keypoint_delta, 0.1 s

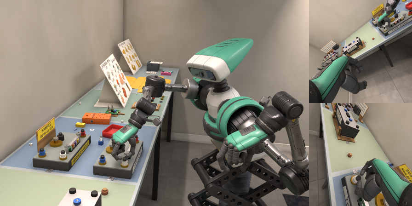R -93 594 1043, -1 100 -3, -81 -3 -59, 9, tips 17 29 107, 18 62 108, 6 44 67, -10 41 60, -22 40 54. L 247 438 753, -1 100 0, 100 1 1, 32, tips 15 -23 124, 24 -70 126, 6 -70 125, -10 -41 66, -21 -39 60. Base. Camera 663, 2 33 95, 100 -5 0

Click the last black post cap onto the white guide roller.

R491494489509499513498502504t500496500i499506500m500499505r500499504l500500503 L500500500495500500504500500t500500500i500500500m500500500r500500500l501500499 B500500500
